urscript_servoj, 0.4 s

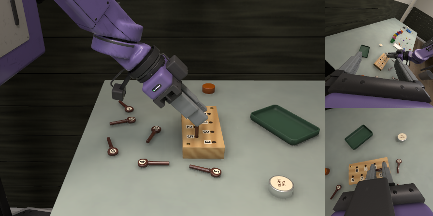R joints 141 6 35 117 51 40 -73, 543 -47 862, 69 9 -72, 14 -99 0, 21. L joints 161 -17 -32 115 122 -102 103, 521 217 1072, 50 -75 -44, -76 -62 18, 94. Torso joints 632. Camera 585 -621 1202, -16 85 -50, 98 18 -1
servoj([2.4618, 0.0974, 0.6144, 2.0475, 0.8984, 0.7042, -1.2793]) # right
rq_move(198) # right
servoj([2.8182, -0.2963, -0.5650, 2.0052, 2.1316, -1.7729, 1.8003]) # left
rq_move(0) # left
set_torso([0.632])

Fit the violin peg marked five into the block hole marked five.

servoj([2.4511, 0.0951, 0.6125, 2.0464, 0.8800, 0.7079, -1.2666]) # right
rq_move(255) # right
